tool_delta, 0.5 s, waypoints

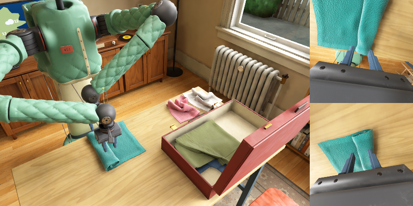R -207 839 701, -3 100 -1, -83 -3 -55, 38. L -297 839 838, -2 100 -2, -83 -3 -56, 40. Base. Camera 939, 0 63 78, 100 -1 0

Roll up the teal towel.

R500515504519500500500 L500514505519500500501 B500500500
